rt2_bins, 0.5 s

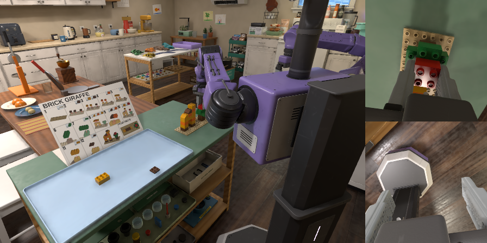R 352 -260 291, 0 0 -100, 0 -100 0, 94. L 621 65 99, 0 0 -100, -87 -49 0, 31. Base. Camera -465 564 618, 84 -29 -46, -34 -94 -2

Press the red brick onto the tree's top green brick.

0 128 128 128 128 128 128 0 128 128 136 128 126 128 136 128 128 128
